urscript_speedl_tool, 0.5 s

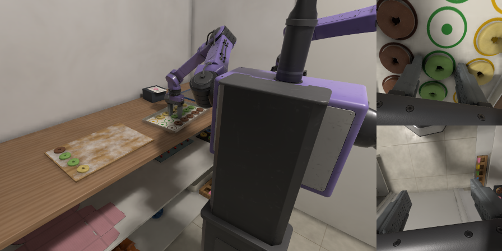R 384 267 831, 0 100 0, -82 0 57, 94. L -66 516 1120, 0 100 1, -83 0 56, 53. Base. Camera 534, 1 46 89, 100 -2 0

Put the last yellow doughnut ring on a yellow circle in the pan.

speedl(in_tool([0.000, 0.000, 0.000, 0.00, 0.00, 0.00]), a=5) # right
rq_move(0) # right
speedl(in_tool([0.069, -0.002, -0.076, 0.00, 0.00, -0.04]), a=5) # left
rq_move(112) # left
set_base([0.000, 0.000, 0.000])
